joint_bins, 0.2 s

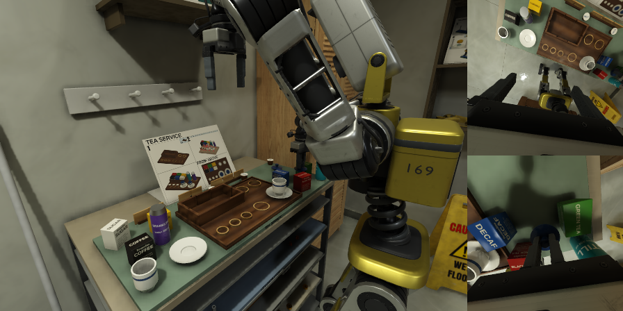R joints 108 77 -120 121 -94 77 -124, 351 -331 98, 0 0 -100, -22 -97 0, 17. L joints 160 32 -123 85 144 -107 43, 356 189 488, 0 0 -100, 0 -100 0, 110. Torso joints 453. Base. Camera -40 684 501, 58 -75 -31, -80 -60 -4

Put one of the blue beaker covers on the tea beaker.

137 121 141 133 144 143 138 25 128 128 128 128 128 128 128 255 128 128 128 128
